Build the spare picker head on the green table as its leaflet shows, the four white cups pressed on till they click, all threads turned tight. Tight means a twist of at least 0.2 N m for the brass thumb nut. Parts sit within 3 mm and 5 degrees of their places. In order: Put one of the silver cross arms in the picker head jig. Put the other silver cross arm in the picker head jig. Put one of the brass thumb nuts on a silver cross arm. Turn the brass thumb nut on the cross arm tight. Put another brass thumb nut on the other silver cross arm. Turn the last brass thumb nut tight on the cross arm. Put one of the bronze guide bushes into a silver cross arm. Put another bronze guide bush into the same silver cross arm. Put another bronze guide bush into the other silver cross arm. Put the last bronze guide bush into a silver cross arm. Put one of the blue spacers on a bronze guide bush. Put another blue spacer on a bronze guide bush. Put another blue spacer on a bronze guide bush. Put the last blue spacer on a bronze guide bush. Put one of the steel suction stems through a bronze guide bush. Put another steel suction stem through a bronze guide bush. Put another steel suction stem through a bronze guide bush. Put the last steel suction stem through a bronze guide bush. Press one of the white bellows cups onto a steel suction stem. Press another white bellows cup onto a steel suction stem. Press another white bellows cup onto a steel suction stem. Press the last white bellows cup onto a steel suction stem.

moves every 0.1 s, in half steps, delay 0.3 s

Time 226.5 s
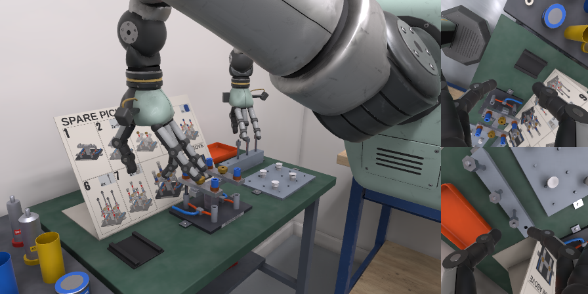C519 R520584516500600500534500406035t500473645i523602629m500526646r477602629e589485503 L472564390500600500403500525050t500535645i523401633m500467647r477404635e471473318

R502518498t500501500m500498500e496526507
R504504499500502500500t500504499i500498502m500493498r500498502e495516503
Rt500502500i500501500m500498500r500501500e496510501
Rt500504500m500496500
Rt500501500m500499500
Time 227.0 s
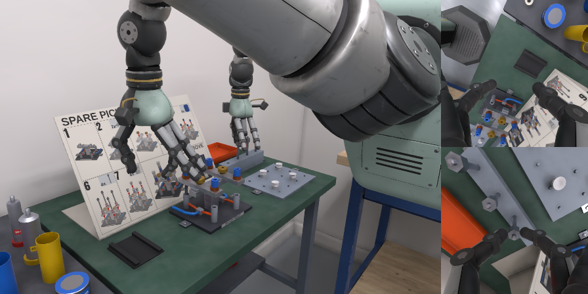C519 R520592516500600500532500405016t500482645i523602629m500515647r477602629e588491505 L471564390500600500403500525050t500535645i523401633m500467647r477404635e471473318

R502496498t500504498i500498502m500492496r500497502
R502484498t500507497i500495504m500486494r500495504
R502468498t500509496i500492506m500486493r500493506
R502456498t500510496i500493505m500486494r500494505
R502450498i500494505r500496503
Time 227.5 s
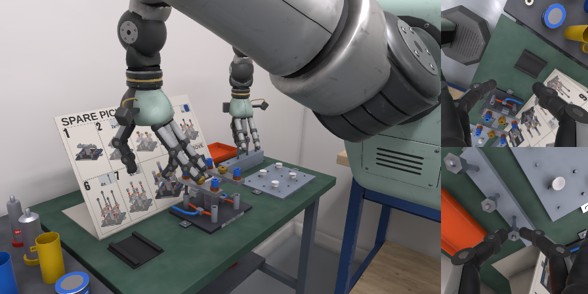C519 R520592516500600500532500405013t500483645i523602630m500513646r477601631e589492505 L472564390500600500403500525050t500535645i523401633m500467647r477404635e471473318

R502448498t500509497i500493504r500496503e499468487
R500446498i500493504e497466485
R498438491500498500500i500496502e495466483
R494432480e494464480
R483434456
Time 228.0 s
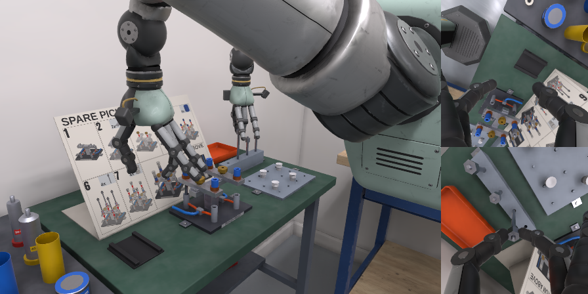C519 R520582516500600500532500405010t500484644i523593637m500512645r477592638e590485504 L472564390500600500403500525050t500535645i523401633m500467647r477404635e471473318

R473444433
R466454417e464470466
R463466413e460464457
R461474410e458466455
R461478410500498500500e456480458
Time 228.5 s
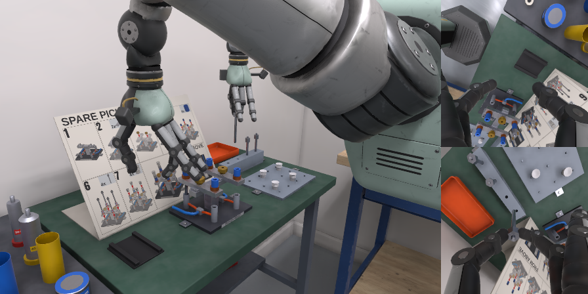C519 R516564507500600500533500405010t500483644i523584643m500512645r477590640e589476498 L472564390500600500403500525050t500535645i523401633m500467647r477404635e471473318

R462484408e453492462
R462490408e452498464
R464496417e454502466
R470502428e457506469
R479508451e470508479
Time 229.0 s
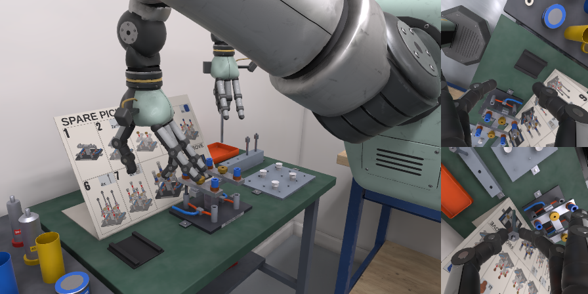C519 R505557483500600501533501406010t500484644i523584643m500512645r477590640e578468487 L472564390500600500403500525050t500535645i523401633m500467647r477404635e471473318

R488510469
R499506487
R503502496
hold
hold
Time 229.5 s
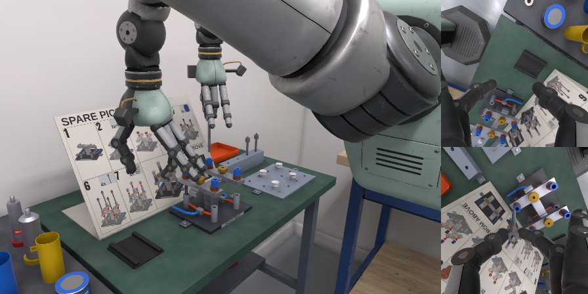C519 R497558467500600501533500406010t500484644i523584643m500512645r477590640e569469480 L471564390500600500403500525050t500535645i523401633m500467647r477404635e471473318

hold
hold
hold
R505498503
hold
hold
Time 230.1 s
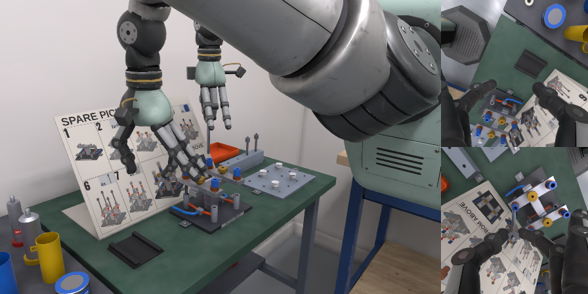C519 R496559466500600500533500406010t500484644i523584643m500512645r477590640e569469480 L471564390500600500403500525050t500535645i523401633m500467647r477404635e471473318

hold
hold
R505502497
R507506497498500502500
R507508497
R507508497500500502500
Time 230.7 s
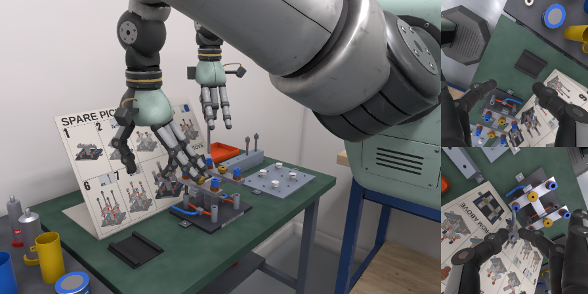C519 R497559466500600500533500406010t500484644i523584643m500512645r477590640e569469480 L471564390500600500403500525050t500535645i523401633m500467647r477404635e471473318

R505508497
R504506499500500502500
R504508499
R504510501
R504510501
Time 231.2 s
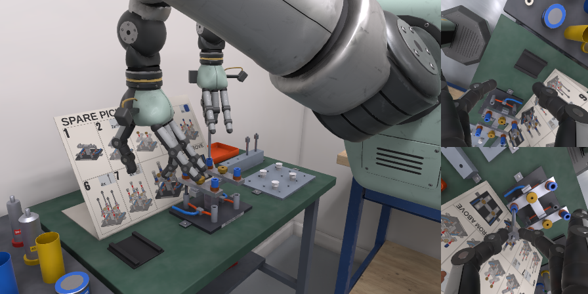C519 R497561466499600500533500406010t500484644i523584643m500512645r477590640e570471482 L471564390500600500403500525050t500535645i523401633m500467647r477404635e471473318

R502508500
R502508498
R504510499
R504510501
R504510501
